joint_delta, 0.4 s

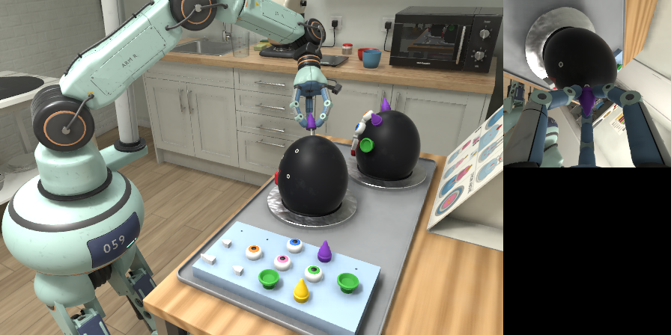R joints -62 47 65 -41 92 131, 385 413 198, 35 -58 -74, 37 -63 68, 21, tips 0 -17 145, 15 9 146, -18 10 146. Torso joints 292. Base. Camera 776 -423 561, -51 72 -47, 83 56 -4

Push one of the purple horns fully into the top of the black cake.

R505498513499489504485t500518490i476486484m525486484
